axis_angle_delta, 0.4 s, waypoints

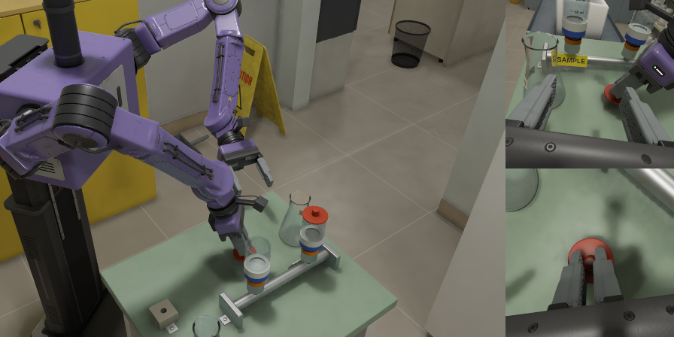R 523 -124 47, 35 8 -93, 22 -98 0, 15. L 505 5 129, 64 -70 -31, -74 -67 1, 76. Base. Camera 744 -953 955, -19 76 -62, 96 28 4

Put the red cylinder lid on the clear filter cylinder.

right position: 0.6 -1.1 15.1; rotation: 0.01 0.05 -1.00 3.6; gripper: 1.2
left position: 0.0 0.0 0.0
base: 0.0 0.0 0.0
